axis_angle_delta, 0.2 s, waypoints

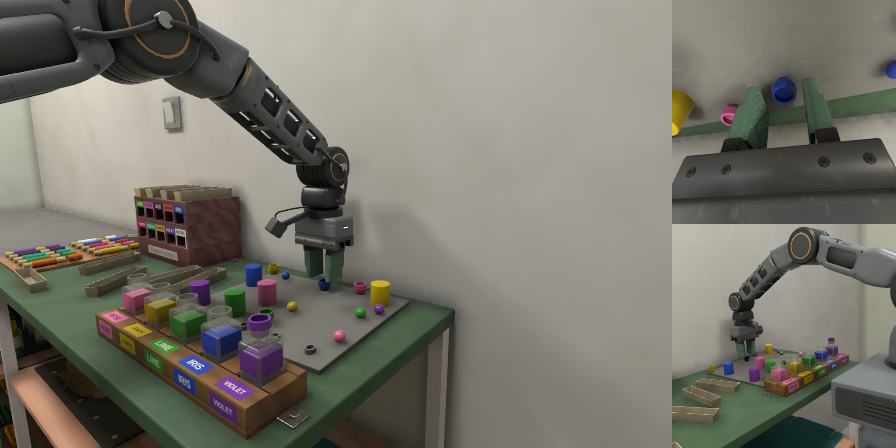R 653 17 43, 0 0 -100, 0 100 0, 34. Base. Camera 143 -418 250, 77 61 -18, 62 -78 -1

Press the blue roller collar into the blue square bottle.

position: 0.0 0.0 -1.2; rotation: 0.05 -0.99 0.13 0.2
base: 0.0 0.0 0.0
